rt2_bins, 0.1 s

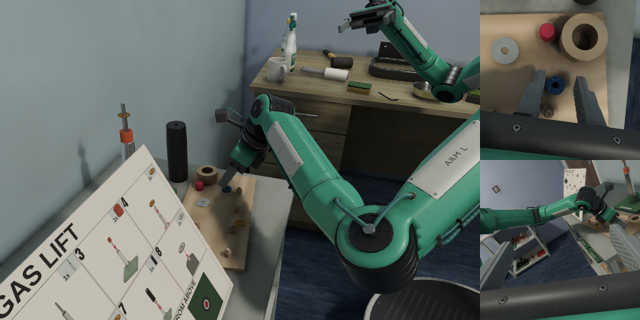R 519 -52 348, -17 98 -7, 94 14 -31, 110. L 599 413 42, 44 17 -88, 35 -94 0, 33. Camera 99 1016 549, 53 -69 -50, -78 -63 4

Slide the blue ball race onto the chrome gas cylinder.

0 128 128 128 128 128 128 0 128 129 124 128 128 128 178
